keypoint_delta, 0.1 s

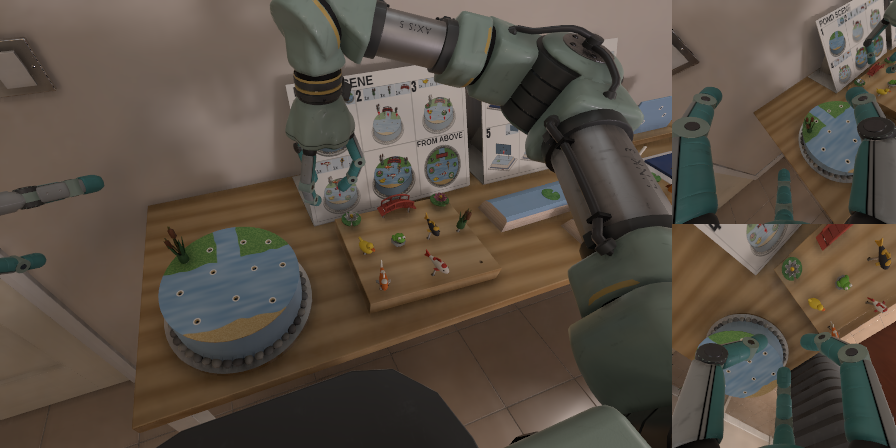R -19 340 411, 2 100 0, 63 -1 -78, 44, tips 0 -30 147, 26 15 147, -26 15 146. L -335 244 273, 19 46 86, 96 -28 -6, 142, tips 0 82 147, 71 -41 147, -71 -41 147. Base. Head -19 46. Camera 552, 0 72 69, 100 0 0

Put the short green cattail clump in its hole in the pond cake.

R561505514503500496497500503t500500500i500500500m499500500 L500500500500501499500500499 B500500500
